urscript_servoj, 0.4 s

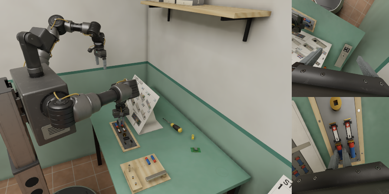R joints 87 -6 -113 77 -67 2 98, 500 19 22, 0 0 -100, -97 24 0, 13. L joints 138 31 -134 93 -74 39 141, 537 335 365, 0 0 -100, 0 100 0, 110. Torso joints 742. Base. Camera -83 -1002 874, 54 69 -48, 79 -62 1
servoj([1.5217, -0.1096, -1.9752, 1.3437, -1.1717, 0.0432, 1.7175]) # right
rq_move(226) # right
servoj([2.4130, 0.5457, -2.3354, 1.6166, -1.2964, 0.6804, 2.4598]) # left
rq_move(0) # left
set_torso([0.742])
set_base([0.000, 0.000, 0.0000])

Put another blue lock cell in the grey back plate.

servoj([1.5227, -0.1099, -1.9744, 1.3429, -1.1726, 0.0448, 1.7171]) # right
rq_move(200) # right
set_base([0.000, 0.000, 0.0002])
